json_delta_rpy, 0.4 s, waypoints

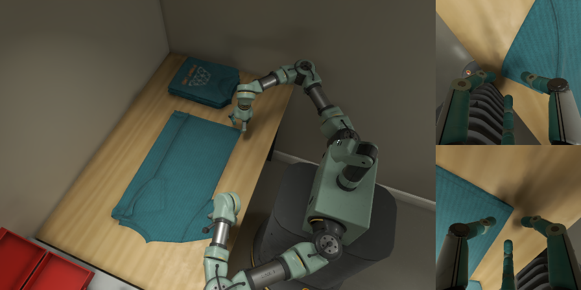R 491 -298 79, 6 0 -100, -100 2 -6, 50, tips 0 -33 147, 29 17 146, -29 16 147. L 393 204 80, 6 0 -100, 100 -1 6, 50, tips 0 33 147, 28 -17 146, -29 -17 147. Base. Camera 240 572 1297, 22 -50 -84, -93 -36 -3

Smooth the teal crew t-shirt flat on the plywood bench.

{"right": {"position": {"x": -4.1, "y": -1.1, "z": -22.4}, "rotation": {"roll": 0.1, "pitch": 0.4, "yaw": 0.0}, "thumb": {"thumb_x": 0.0, "thumb_y": 0.0, "thumb_z": -0.1}, "index": {"index_x": 0.2, "index_y": 0.0, "index_z": -0.1}, "middle": {"middle_x": -0.2, "middle_y": 0.0, "middle_z": -0.1}}, "left": {"position": {"x": -11.4, "y": -5.4, "z": -22.5}, "rotation": {"roll": -0.3, "pitch": 0.7, "yaw": 0.0}, "thumb": {"thumb_x": 0.0, "thumb_y": 0.1, "thumb_z": 0.0}, "index": {"index_x": 0.1, "index_y": 0.0, "index_z": -0.1}, "middle": {"middle_x": -0.1, "middle_y": 0.0, "middle_z": -0.1}}, "base": {"forward": -0.1, "left": 0.0, "turn_left": 0.0}}
